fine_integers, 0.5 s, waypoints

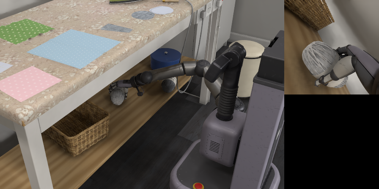R 687 -108 44, 42 11 -90, 80 43 42, 79, tips 13 -10 103, 17 82 106, 3 83 105, -11 84 103. Camera -253 1091 1060, 45 -70 -56, -84 -54 0
68709,-10796,4443,14631,23813,4589,7935,1282,-986,10330,1745,8163,10580,324,8254,10543,-1056,8436,10251

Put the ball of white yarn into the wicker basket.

67950,-9096,7593,14647,23793,4568,5642,1288,765,10714,1753,6950,10583,322,7440,10516,-1058,8203,10279
